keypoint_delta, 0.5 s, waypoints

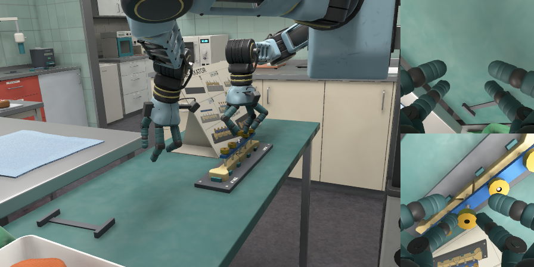R 105 280 933, 0 100 0, -94 0 -35, 37, tips 19 -26 111, 19 26 111, -19 17 133, -19 -18 133. L -120 269 784, -26 95 16, 46 27 -84, 36, tips 19 26 110, 19 -26 110, -19 -28 131, -19 29 131. Base. Camera 1239, -2 29 96, 100 5 0

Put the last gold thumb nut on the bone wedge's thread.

R500516501503501502495501498t500500500i500500500m500486496r500514496 L500500500500500500500500500t500499500i500499500m500500500r500500500
